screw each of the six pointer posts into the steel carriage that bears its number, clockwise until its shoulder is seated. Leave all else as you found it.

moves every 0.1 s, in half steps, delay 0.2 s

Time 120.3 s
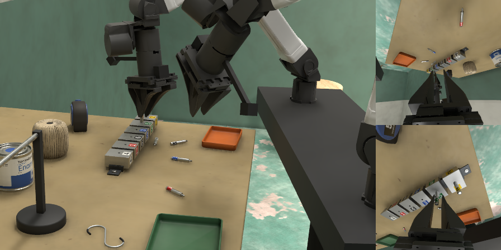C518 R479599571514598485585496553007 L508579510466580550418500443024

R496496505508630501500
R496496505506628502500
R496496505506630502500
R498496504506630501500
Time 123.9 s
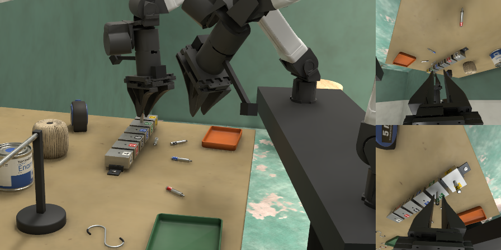C518 R479599570512598485590496544018 L508579510465580550418500443024

R495498502506628502500
R495498502506630502500
R495498502504630502500
R497498503504628502500
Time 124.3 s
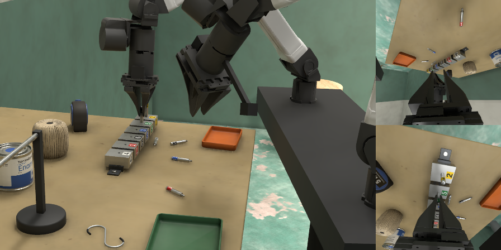C518 R478599571499599484595496469007 L508579510465580550418500443024

R497498501506628502500
R497498501506628502500
R498498504504630500500
R503498503504630500500
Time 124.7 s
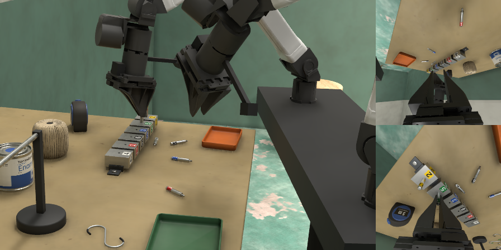C518 R478599571487599496526500403007 L508579510465580550418500443024

R503498503506628501500
R503498503506628501500
R503498503506628501500
R503500503506626501500
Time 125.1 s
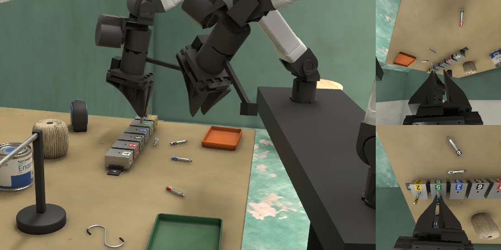C518 R478599571489599509451502413007 L508579510465580550418500443024

R505498498504626500500
R507498494504610500511
R502500501502528501500
R496500505499440502500
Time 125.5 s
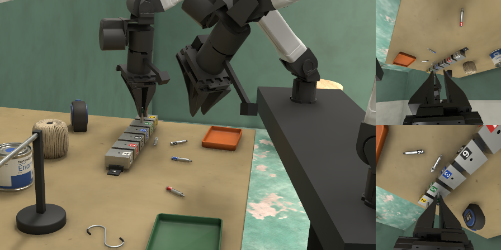C518 R479599571501599517402504481007 L508579510465580550418500443024

R499498497495386502500
R503498488493372501500
R503496493494370499500
R500494496495372502500
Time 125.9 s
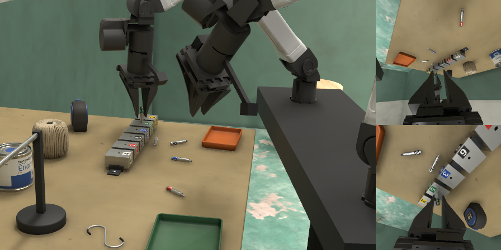C518 R478600570493599513424503435018 L508579510465580550418500443024

R498494495495372502500
R496496494495372502500
R502496494494370499500
R500496496494370499500
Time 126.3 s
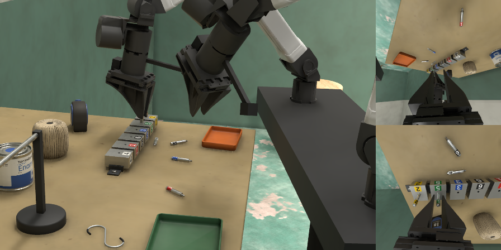C518 R479600570487599502490501401018 L508579510465580550418500443024

R498496495491370500500
R498496495491370500500
R498496495491370500500
R500496496493372501500
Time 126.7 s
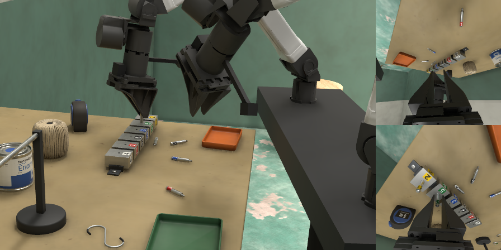C518 R479600570493599488570496429018 L508579510465580550418500443024

R500496496493372501500
R500496496492372499500
R502496501494372499500
R498498504494380499500
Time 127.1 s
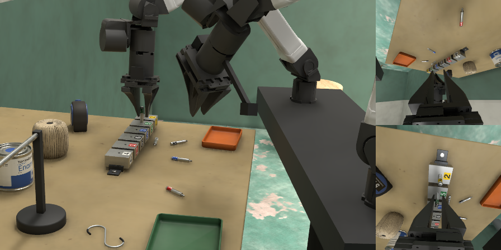C518 R479600571509598484598494519018 L508579510465580550418500443024

R499498502496422500500
R502498501498468499500
hold
hold
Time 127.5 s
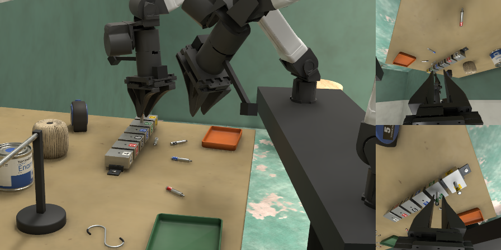C518 R479600571517598488573496569018 L508579510465580550418500443024

R498498495502548501482
R496498489504598502500
R492498499506624502500
R493498506506630502500
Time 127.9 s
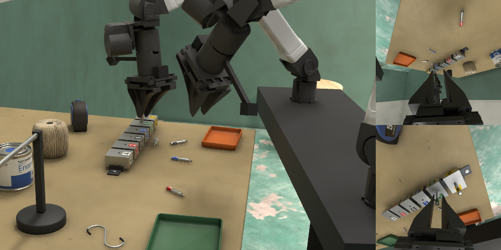C518 R479600570512598485590496544007 L508579510465580550418500443024

R495498502506628502500
R497498503506630502500
R497498503506628502500
R497498503504628502500
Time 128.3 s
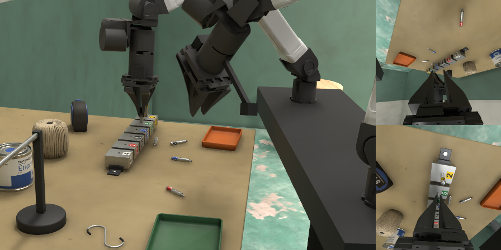C518 R478600571497599485591497458007 L508579510465580550418500443024

R497498503504626502500
R497498503504630502500
R500498504506628501500
R502498505507630499500
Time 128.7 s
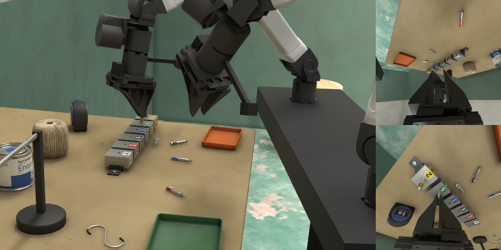C518 R478600571487599495527499404007 L508578510465580550418500443024

R502498505507628499500
R503498503506628501500
R503498503506628501500
R503498503506630501500
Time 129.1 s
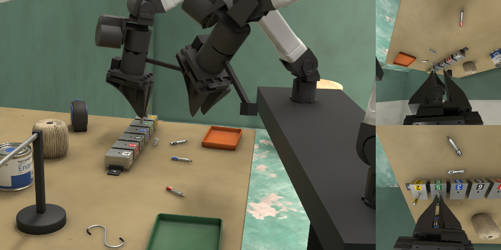C518 R478600571490599510442503418007 L508578510465580550418500443024

R505498498504628500500
R507498494504610500511
R499498502502528501500
R494498504497440501500
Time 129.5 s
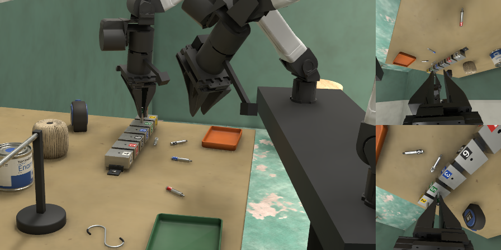C518 R479600571502598518401504489018 L508578510465580550418499443024

R495498496493386501500
R498498490493372501500
R498498495495372502500
R500498496495370502500
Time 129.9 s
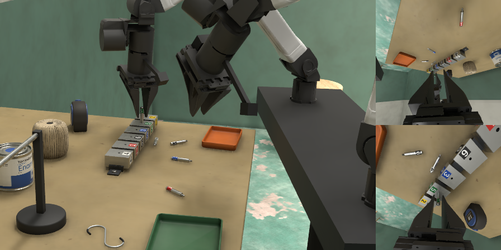C518 R478600570494599514417503444018 L508578510465580550418499443024

R501498494495370502500
R502498494494370499500
R506500496494370498500
R505500498494370498500
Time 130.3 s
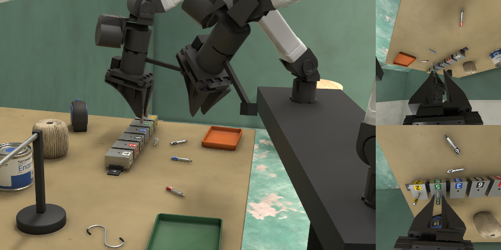C518 R478599570487599500500500400018 L508578510465580550418499443024

R503500497494372499500
R502498496494370499500
R502500494494372499500
R502498494494372499500
